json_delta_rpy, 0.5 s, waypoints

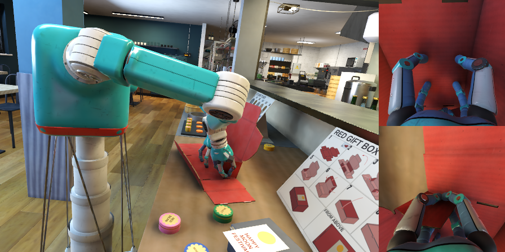R 497 -144 785, 36 -1 -93, -65 72 -26, 2, tips 0 -8 123, 8 0 123, 0 8 123, -7 0 122. L 486 -16 775, 0 0 -100, 73 69 0, 70, tips 0 41 123, 42 0 123, 0 -42 123, -42 0 123. Base. Camera 87 -877 1180, 30 92 -26, 95 -29 10

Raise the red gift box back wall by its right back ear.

{"right": {"position": {"x": -3.1, "y": -0.8, "z": -10.2}, "rotation": {"roll": 0.0, "pitch": 1.0, "yaw": 0.0}, "grip": 0.00, "thumb": {"thumb_x": 0.0, "thumb_y": 10.0, "thumb_z": -6.0}, "index": {"index_x": -16.0, "index_y": -1.0, "index_z": -10.0}, "middle": {"middle_x": 0.0, "middle_y": -14.0, "middle_z": -9.0}, "ring": {"ring_x": 14.0, "ring_y": -1.0, "ring_z": -8.0}}, "left": {"position": {"x": -1.8, "y": 2.9, "z": -18.3}, "rotation": {"roll": 0.1, "pitch": -0.6, "yaw": -0.1}, "grip": 0.53, "thumb": {"thumb_x": 0.0, "thumb_y": -4.0, "thumb_z": 0.0}, "index": {"index_x": -4.4, "index_y": 0.0, "index_z": 0.8}, "middle": {"middle_x": 0.0, "middle_y": 2.5, "middle_z": 0.7}, "ring": {"ring_x": 11.3, "ring_y": 0.0, "ring_z": -0.8}}, "base": {"forward": -0.1, "left": 0.0, "turn_left": 0.0}}
